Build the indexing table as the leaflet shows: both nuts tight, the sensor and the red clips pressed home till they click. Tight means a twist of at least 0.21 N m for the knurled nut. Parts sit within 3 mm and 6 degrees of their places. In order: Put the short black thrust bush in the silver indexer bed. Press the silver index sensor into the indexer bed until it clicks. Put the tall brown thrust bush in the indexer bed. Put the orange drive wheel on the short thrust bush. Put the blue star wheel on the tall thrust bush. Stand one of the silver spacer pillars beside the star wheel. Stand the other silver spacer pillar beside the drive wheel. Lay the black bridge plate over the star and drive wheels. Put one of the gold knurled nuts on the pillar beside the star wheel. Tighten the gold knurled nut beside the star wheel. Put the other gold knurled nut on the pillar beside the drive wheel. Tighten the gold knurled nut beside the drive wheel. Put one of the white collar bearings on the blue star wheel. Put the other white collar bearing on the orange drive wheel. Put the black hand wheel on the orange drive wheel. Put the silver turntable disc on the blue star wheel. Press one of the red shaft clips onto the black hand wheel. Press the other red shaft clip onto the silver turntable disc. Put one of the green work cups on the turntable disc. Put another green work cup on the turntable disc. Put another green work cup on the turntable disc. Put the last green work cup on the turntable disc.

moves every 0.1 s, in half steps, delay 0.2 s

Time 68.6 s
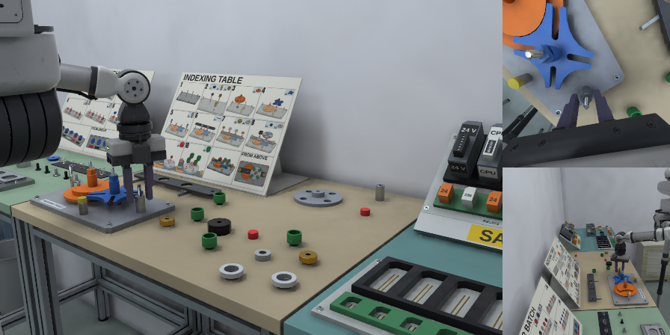C515 R441583493501600500587499549029e360507454

R599470502496472497500
R618492503496468497500
R620500502496466497500
R619502501497466495500
R620504502497468495500
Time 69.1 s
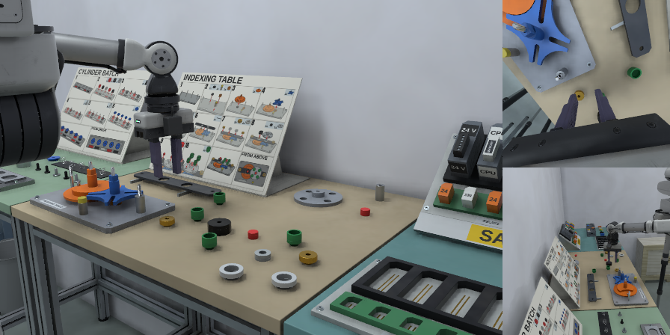C515 R459572493503600498576499565036e373501463

R619506505497468495500
R618506508498468496500
R619506512500466496500
R620506514499466494500
R620506519499468494500
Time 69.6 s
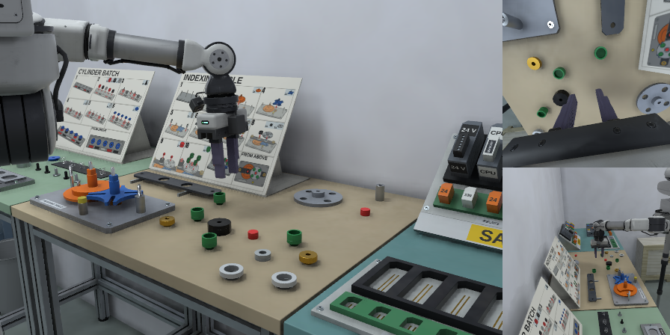C515 R489573494506600496553500585036e398502477

R617506522499468494500
R616504525501468493500
R614504529501468493500
R614504533502468495500
R613506536502466495500
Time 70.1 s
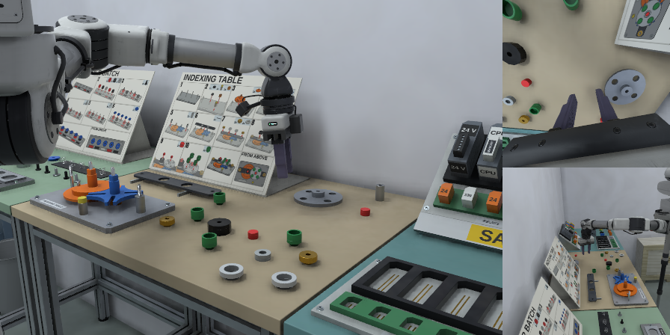C515 R519574499512599496527500596036e425505482

R614506538502466495500
R611506540501468493500
R612508541501468493500
R609512540502466495500
R596518534503466494500
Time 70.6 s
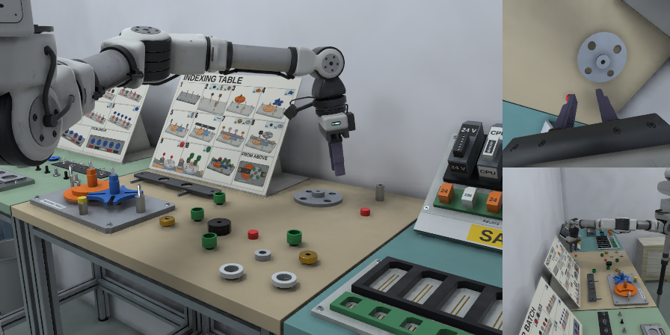C515 R549575507516599500498501600036e453511479

R577522528503468494500
R547524522504476495500
R526522513504484498500
R508516510504490498500
R503506505
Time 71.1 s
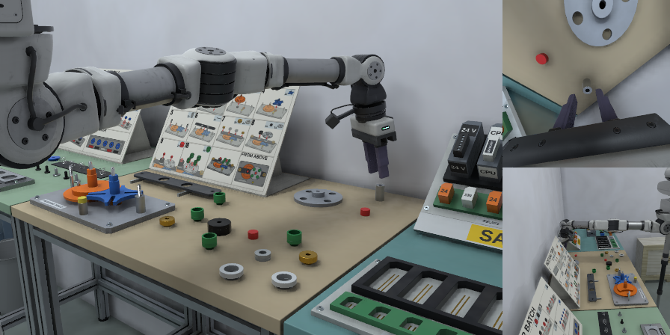C515 R571580515520598505471501596036e481520465

hold
hold
R500510500
R498522501
R498532501
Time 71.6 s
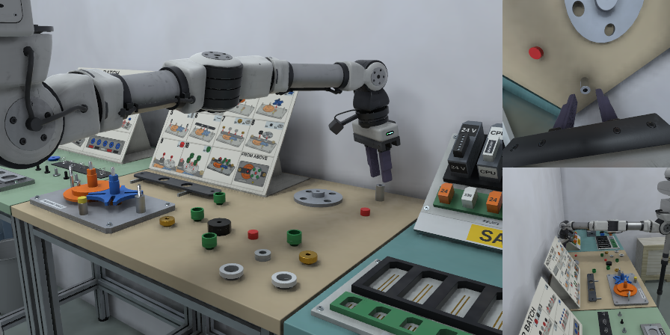C515 R572582516520598507467500594036e483521464

R500534500
R500528500
R500520500
hold
R500504500
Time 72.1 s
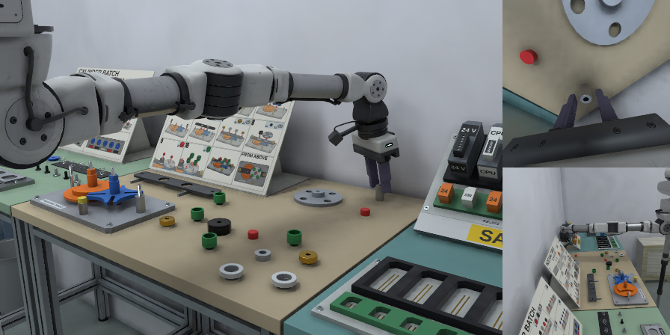C515 R572589516520598507467500594036e483525464

hold
R500500500498500501474
hold
hold
hold
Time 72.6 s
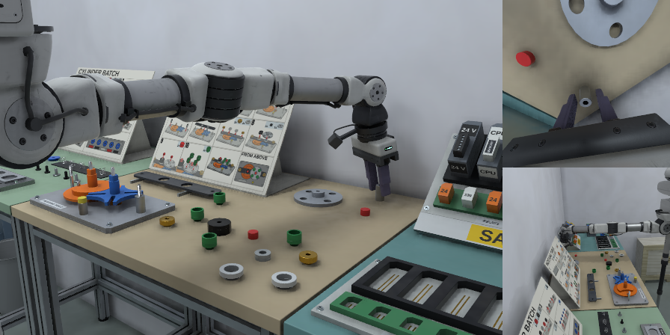C515 R571590516520598507467500594036e483525464

hold
hold
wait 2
R493484499500502500500
R482470501
R451460502502504499500
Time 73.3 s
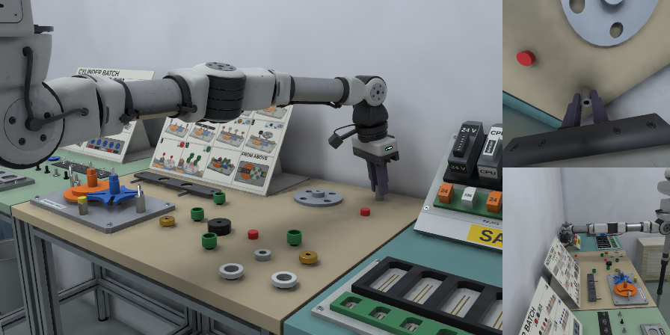C515 R572590516520598507467500594018e484526463

R420464500500506500500
R396472502500506500500
R390480499498506501500
R385486499498506501500
R385488499498506501500
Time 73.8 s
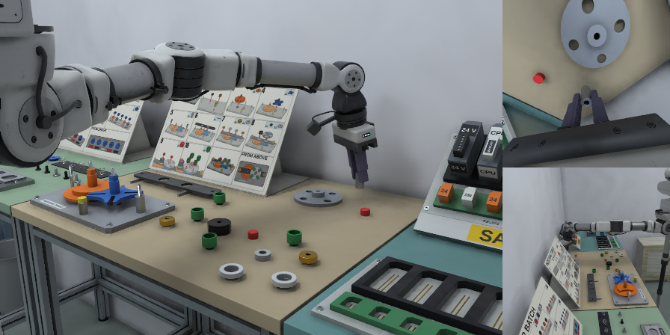C515 R557582516521598507470499595018e463516476

R385488499498506501500
R385488499498506501500
R386488501498506501500
R386488504498506501500
R386488504498506501500e395478487
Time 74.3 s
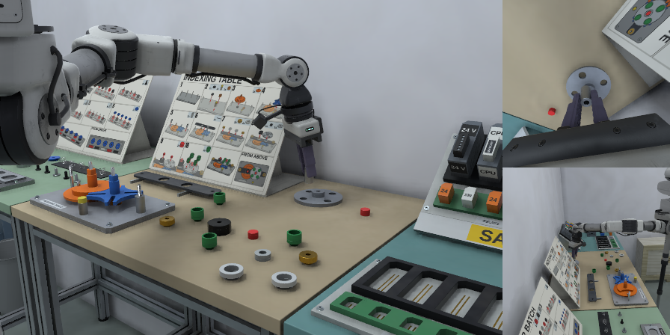C515 R528579516521598506475499597018e432509483

R386488504498506501500e398478481
R387488505498506501500
R386488508498506501500
R386490508500506500500
R387488510500506500500
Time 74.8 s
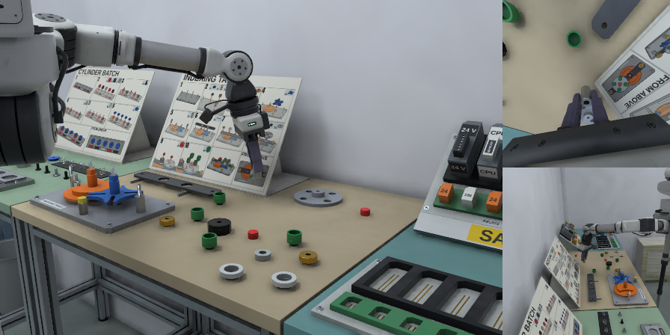C515 R499576517521598505480500598018e405504479

R388488512500506500500
R386488513498506501500
R387490514498506501500
R388488516
R389488518500504500500
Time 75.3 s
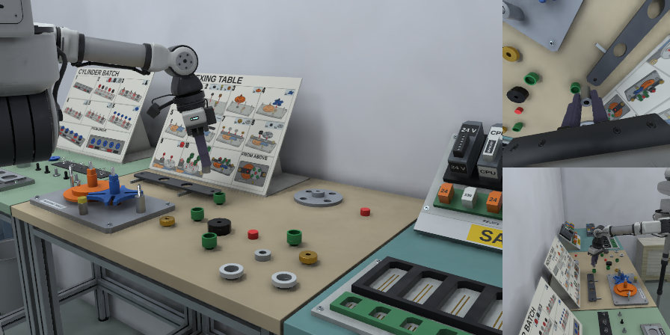C515 R470573519521598504486499599018e382503470

R389488518500506500500
R388488521498506501500
R389488522498506501500
R389490522500506500500
R389490522501506502500
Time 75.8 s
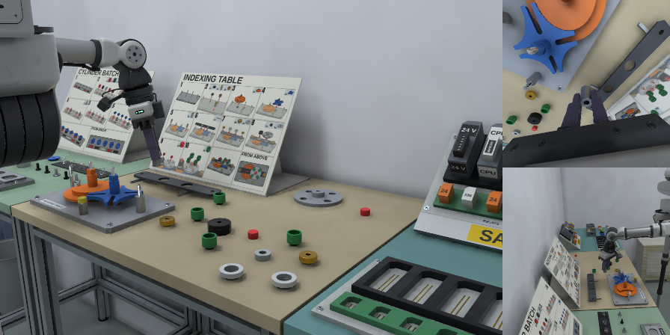C515 R442569524521598503490500600018e366504459

R390488524501506502500
R392488523500506500500
R392492523500506500500
R393496522
R406504520498504501500
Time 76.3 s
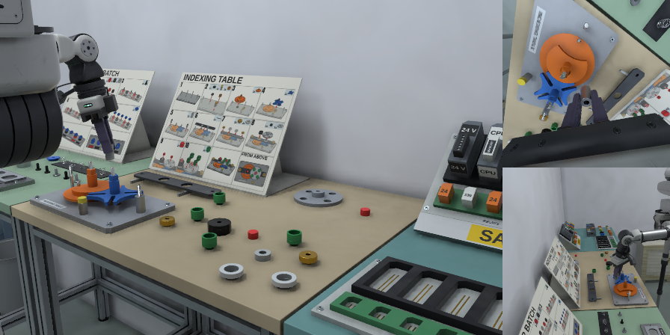C515 R414567530521598502496499600018e358506450

R424510515498506501500
R451518511
R473520506501502502500
R490514503
R496504500
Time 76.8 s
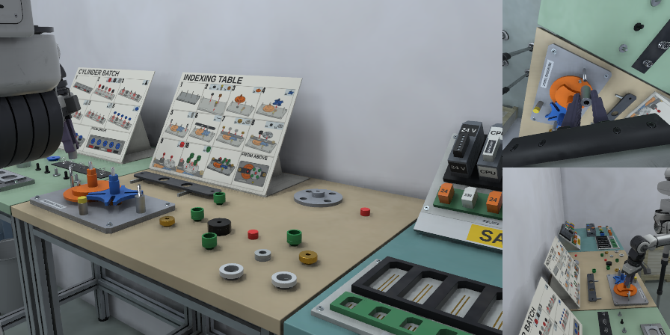C515 R392568535521598500500500600018e355510448

hold
hold
hold
R502504499
R501508497
R499510498
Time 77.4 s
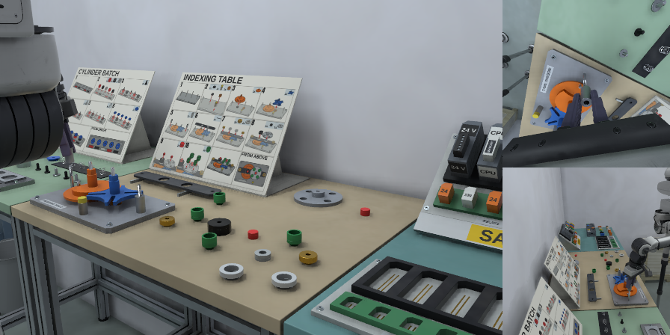C515 R391570535521598501500499600018e355511448

R500510500
R500508500
R500508500
R500508500
R500508500
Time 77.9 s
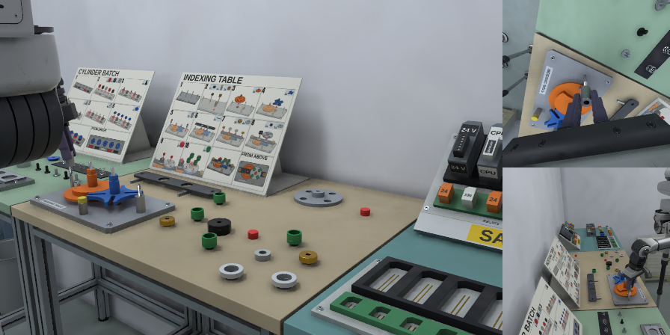C515 R391572535520598501500499600018e354512448

R500506500
hold
hold
hold
R500510500
R500522500
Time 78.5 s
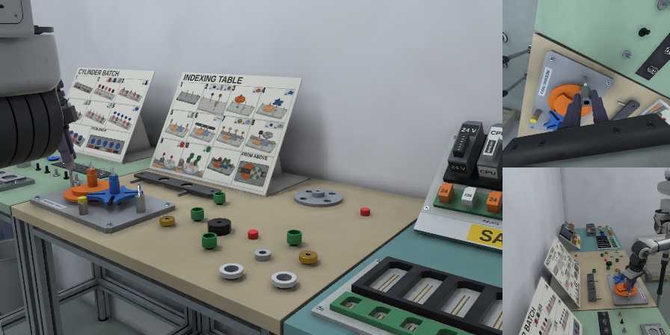C515 R391573535521598501500499600018e354512448

R500536500
R500544500
R500546500
R500540500
R500528500
